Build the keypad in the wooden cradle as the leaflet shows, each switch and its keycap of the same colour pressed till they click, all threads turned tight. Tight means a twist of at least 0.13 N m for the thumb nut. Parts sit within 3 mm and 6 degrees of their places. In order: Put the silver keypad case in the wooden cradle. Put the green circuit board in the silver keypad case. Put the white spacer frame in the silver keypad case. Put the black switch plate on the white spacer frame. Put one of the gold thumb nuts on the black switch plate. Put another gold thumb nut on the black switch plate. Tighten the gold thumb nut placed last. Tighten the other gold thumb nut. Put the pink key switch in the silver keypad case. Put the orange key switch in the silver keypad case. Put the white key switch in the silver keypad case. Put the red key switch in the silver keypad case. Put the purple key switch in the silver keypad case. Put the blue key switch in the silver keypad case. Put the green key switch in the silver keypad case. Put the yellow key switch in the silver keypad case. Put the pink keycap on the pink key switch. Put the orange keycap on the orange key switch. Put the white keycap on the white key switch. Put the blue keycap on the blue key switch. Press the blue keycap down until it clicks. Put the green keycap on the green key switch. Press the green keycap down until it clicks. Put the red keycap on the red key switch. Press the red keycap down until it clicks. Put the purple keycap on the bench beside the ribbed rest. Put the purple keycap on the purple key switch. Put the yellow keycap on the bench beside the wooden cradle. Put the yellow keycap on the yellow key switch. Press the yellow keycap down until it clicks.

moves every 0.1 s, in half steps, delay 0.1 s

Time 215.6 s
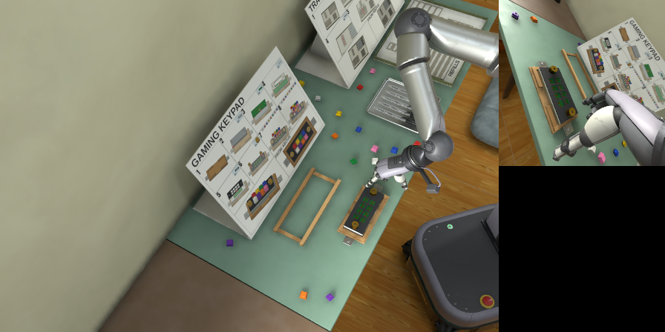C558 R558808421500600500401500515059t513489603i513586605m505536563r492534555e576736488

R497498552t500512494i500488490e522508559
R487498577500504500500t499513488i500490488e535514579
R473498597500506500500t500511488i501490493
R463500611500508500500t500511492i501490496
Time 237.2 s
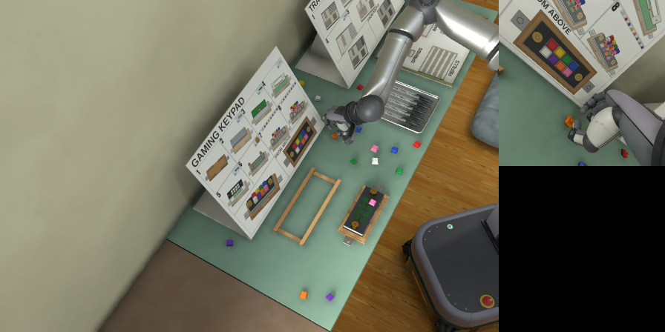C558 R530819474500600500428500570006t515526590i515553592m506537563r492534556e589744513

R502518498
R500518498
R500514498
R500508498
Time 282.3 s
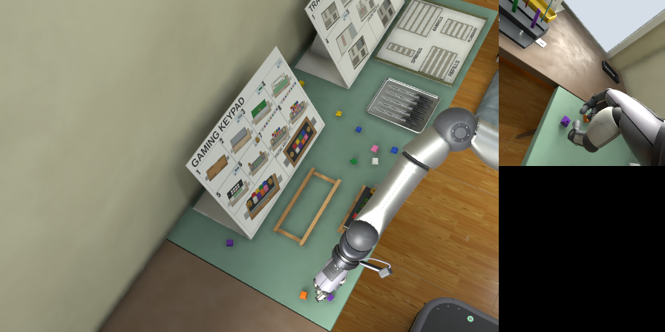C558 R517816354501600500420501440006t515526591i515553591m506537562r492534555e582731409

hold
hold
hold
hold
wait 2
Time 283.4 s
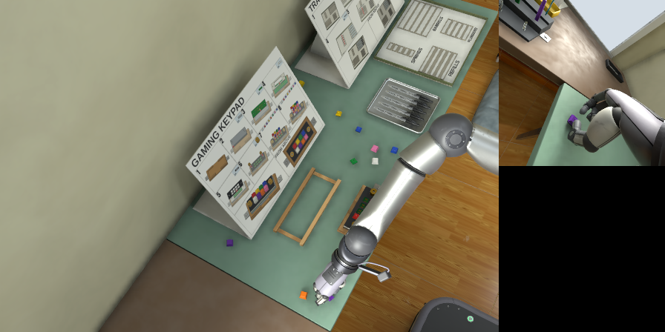C558 R517822354500600500420500440006t515526591i515553591m506537562r492534555e581733407

hold
R500504500
hold
hold
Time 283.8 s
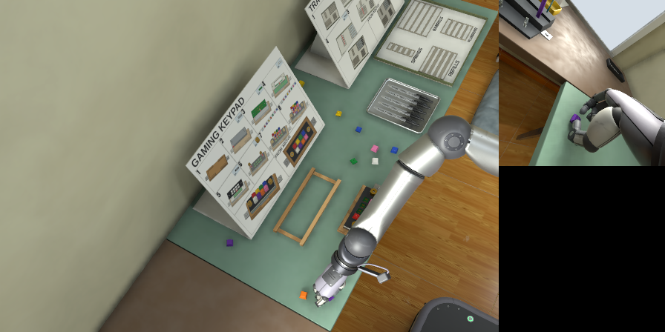C558 R517823354500600500420500440006t515526591i515553591m506537562r492534555e580734407

hold
Rt500505500i500495500
hold
Ri501495500
Rt500503500i501495500
Ri501495500
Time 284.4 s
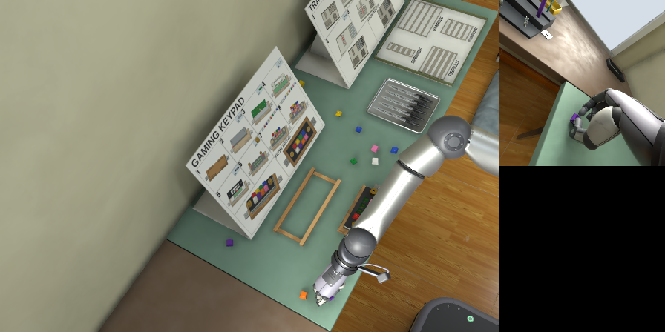C558 R517823354500600500420500440000t515530591i515548592m506537562r492534555e580734407

Rt500503500i500495500
Rt500504500
Rt500500499i500499499
Rt501502498i501497498m500500499r500500499
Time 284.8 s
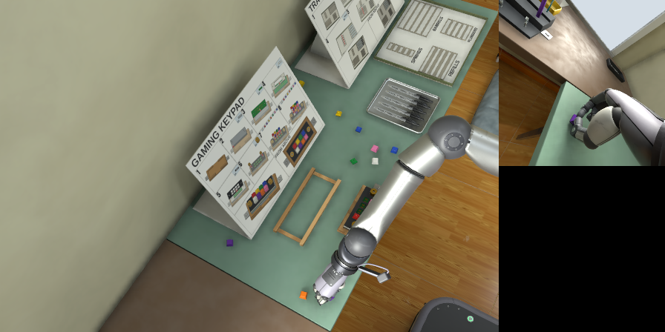C558 R517823354500600500420500440000t514532591i516544592m506537562r492534555e580734407

Rt501505496i501494496m500500497r500500497
hold
Rt501507496m500500497
Rm500500497r500500498
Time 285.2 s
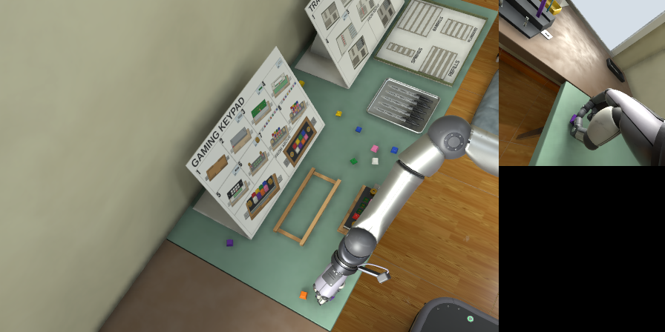C558 R517823354500600500420500440000t514531591i516544592m506537560r492534553e580734407

Rt501507497r500500498
Rm500500497r500500498
hold
R502490498i501494496m500500498r500500498
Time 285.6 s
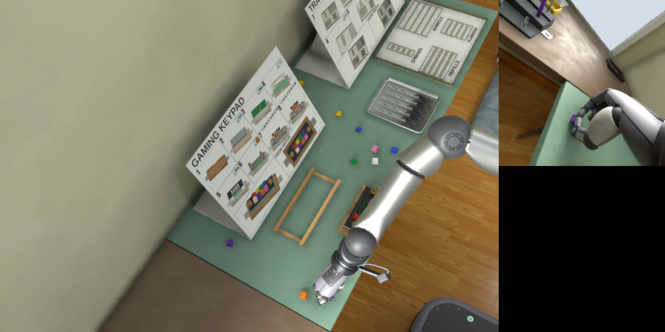C558 R517823354500600500420500440000t514532591i516544592m506537556r492534551e580734407

R502474498m500500498
R502454502500508500500e513458494
R505440507500520502500m500500498r500501498e518426469
R511440518500532500500e526404454
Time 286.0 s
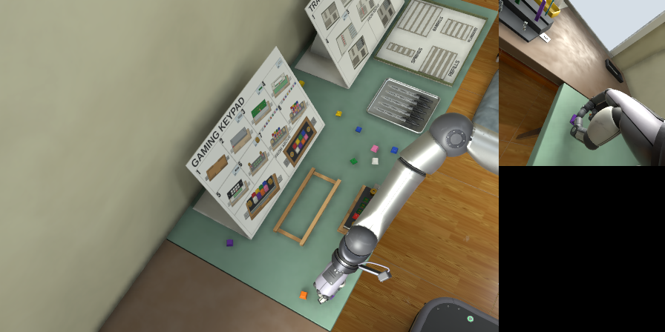C558 R517819354500600500419500441000t514532591i516544592m506537554r492534549e581732407

R522446536500540500500e535410463
R530460552500544500500e538432490
R534476563500546500500m500501499r499501499e536460525
R535488567500546500500
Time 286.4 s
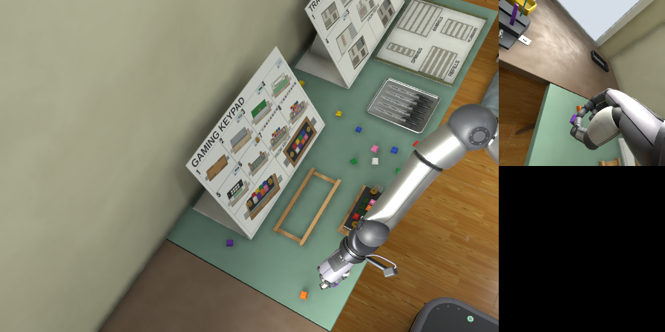C558 R521809361500600500407500463000t514532591i516544592m506537553r492535547e588715403

R537496569500544500500
R537498567500544500500
R537500567500544500500
R537500567500544500500
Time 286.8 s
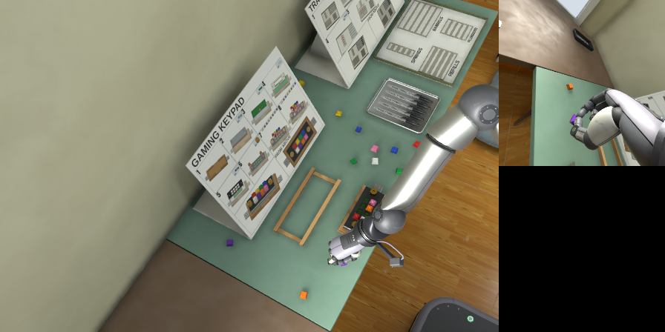C558 R527808373500600500401500489000t514532591i516544592m506538552r491536546e594714413

R537500569500544500500
R537498569500544498500
R537498569500546498500e531498532
R537500569500546498500
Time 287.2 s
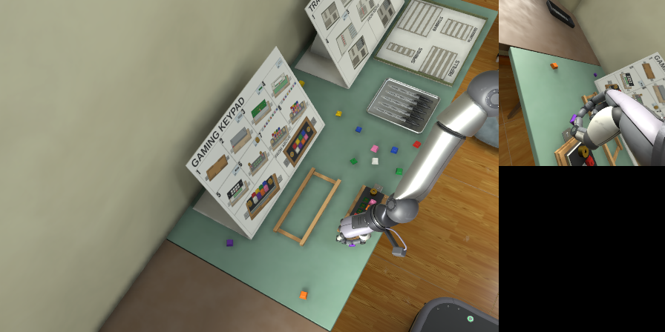C558 R534808386500600500401500516000t514532591i516544592m506538552r491536546e600714419

R537500567500544500500
R536500565502542500500
R534502563502540500500
R531510556502532498500
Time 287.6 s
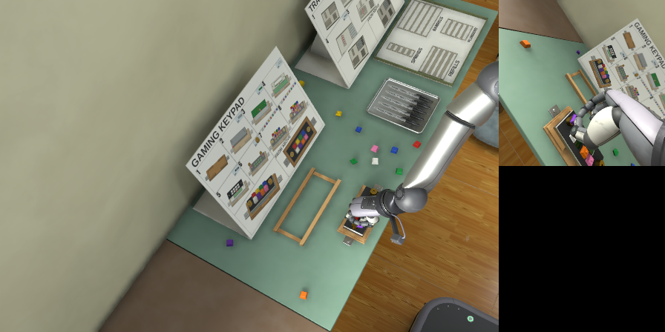C558 R540809398500600500409500542000t514532591i516544592m506538552r491536546e605713424

R526520549500520498500
R520528536
R511530520
R505522507
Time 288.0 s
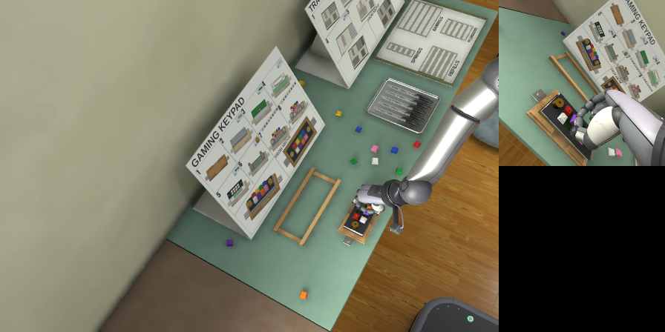C558 R545812406500600500415501552000t514532591i516544592m506538552r491536546e607716427

R500512500502500500500
hold
hold
hold
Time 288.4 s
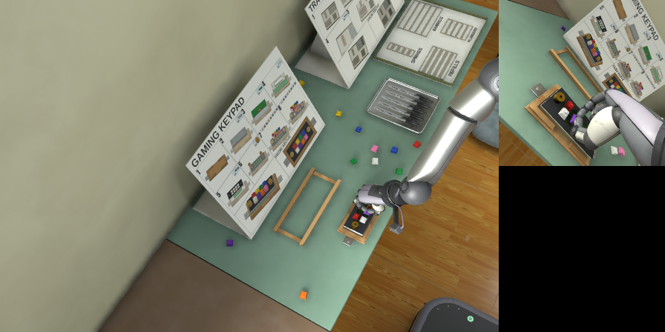C558 R545815407500600500415500553000t514532591i516544592m506538552r491536546e606717428

hold
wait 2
R500500498500514500500
R498502498500524500500
R498506498500522500500
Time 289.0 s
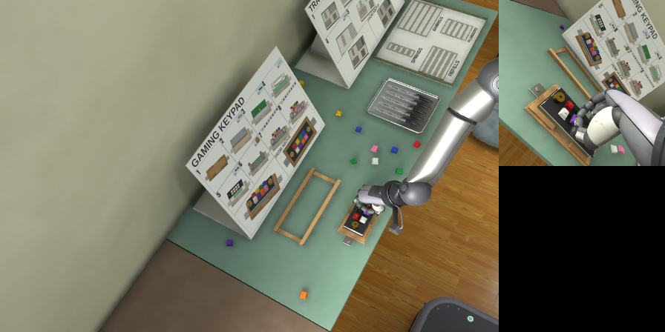C558 R545815407500600500419500558000t514532591i516544592m506538552r491536546e605717427

R499510496
R500510498
hold
R500504500
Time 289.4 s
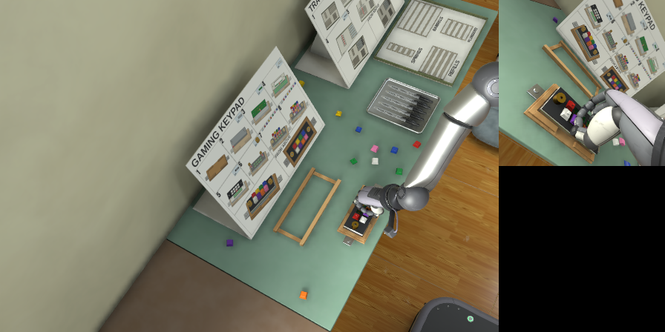C558 R545816407500600500422500562000t514532591i516544592m506538552r491536546e603718426

R498504498
hold
hold
hold
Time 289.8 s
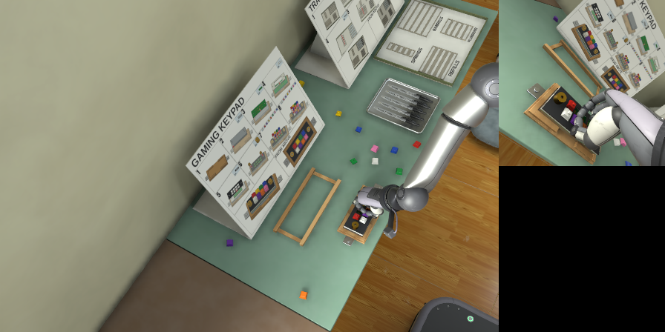C558 R544817407500600500422500562000t514532591i516544592m506538552r491536546e603719426

hold
R500502498
R500506500
R500510500
R500512498
R500514498
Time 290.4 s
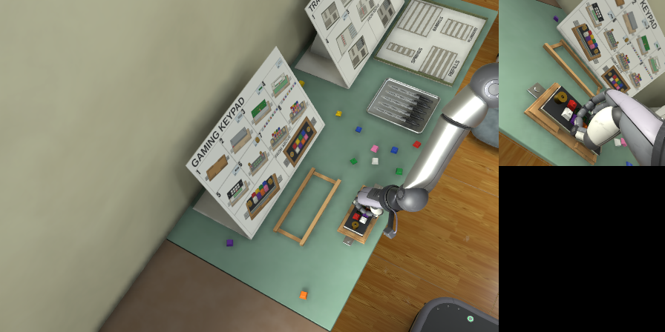C558 R544818407500600500421500562000t514532591i516544592m506538552r491536546e602719426

R500518498
hold
hold
hold
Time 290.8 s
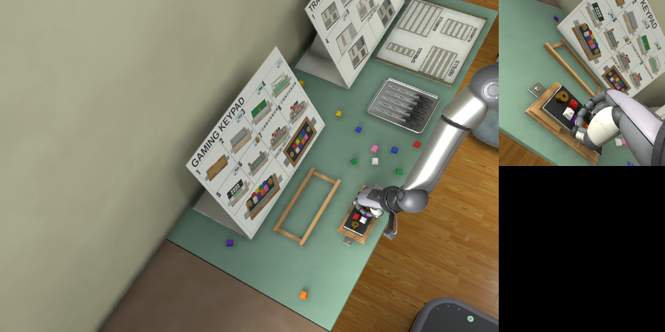C558 R544818407500600500422499562000t514532589i516544591m506538552r491536546e602720426

R500508500t501503499i501496498e501508506
R500500500t500501500i500499500
R500490500t500498500i500502500
R500478498t500497500i500503500
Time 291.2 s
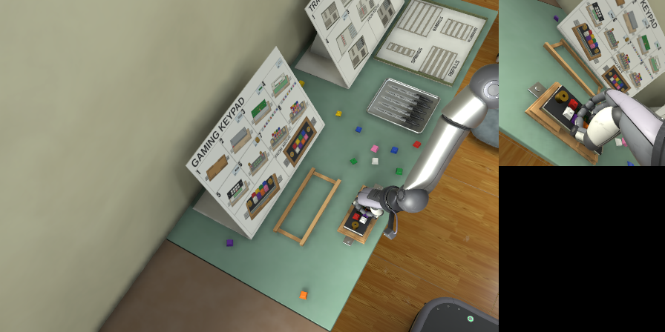C558 R544818407500600500421500562000t514531589i516544591m506538552r491536546e602720427

R502464502t500496500i499505500
R502454511t500496500i499507500m500499503r500499503
R503454543500498500500t500498501m500498506r501498505
R503458580500494500500t500499501m500499507r501498506
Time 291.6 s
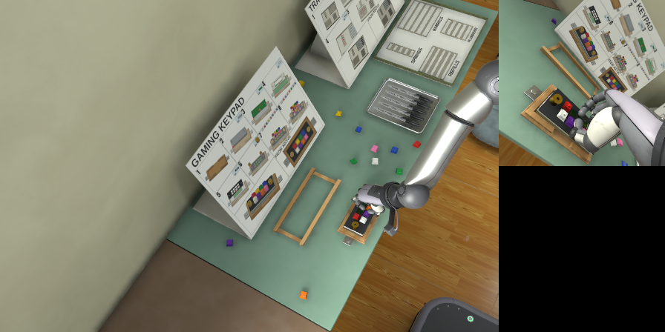C558 R545812408500600500421500562004t514527589i515551591m506537554r491535548e607715427

R505472611500492500500m499499506r500499505
R507486627500490500500t501499500m499500504r500500504e570506542
R508496631500490500500
R505498635500490500500m500501502
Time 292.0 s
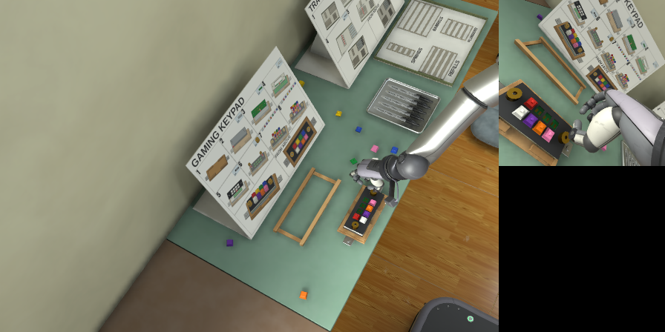C558 R545808425500600500419500558005t514527590i515553591m505536561r492534554e617714432

R506498633500490500500r500500501
R506498633502492500500m500500501
R506500633502492500500e505508507
R504500633502490500500e506522515
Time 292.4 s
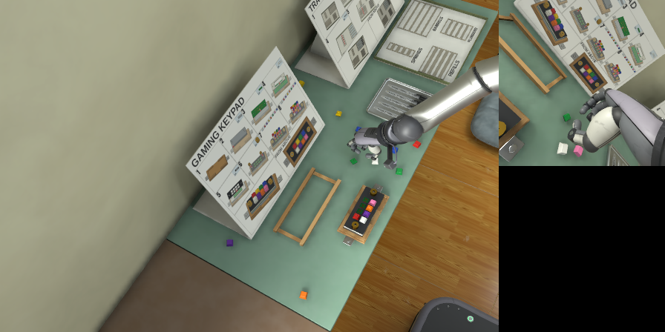C558 R547808451501600499415501553006t515526590i515553591m505537562r492534555e624716436

R503506626502490500500
R505518614502492502500
R506536584
R505550554502496500500
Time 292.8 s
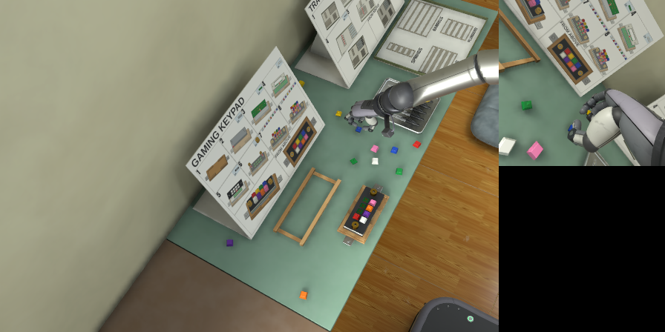C558 R547810473500600499413500549006t515526590i515553591m505536562r492534555e627727443

R500548522
R499536506
R500520500
hold
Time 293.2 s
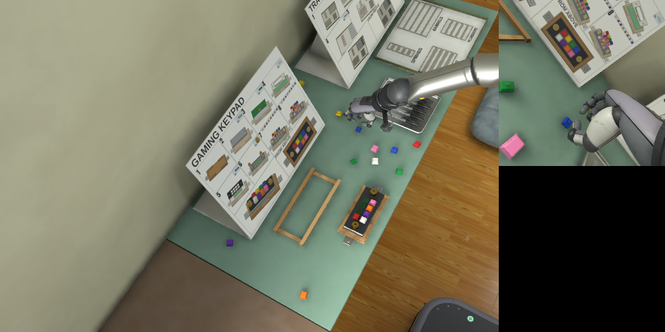C558 R548818478500600500412500547006t515526590i515553591m505536562r492534555e625732445

hold
hold
R501498496
hold
hold
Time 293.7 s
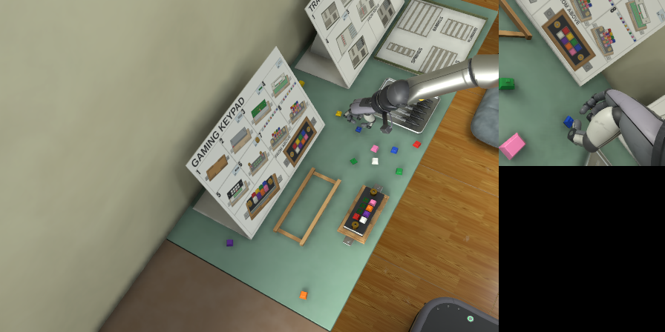C558 R548819478500600500412500548006t515526590i515553591m505536562r492534555e625732445

hold
R501504496
R503512494
R503518494
R501518496
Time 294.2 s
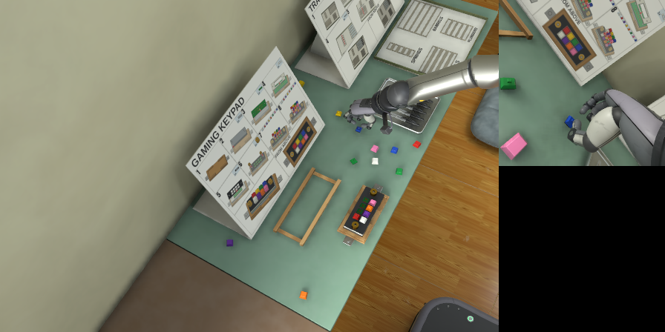C558 R548820478500600500412500547006t515526590i515553591m505536562r492534555e624733445

R500512498
R500506498
R500502498
hold
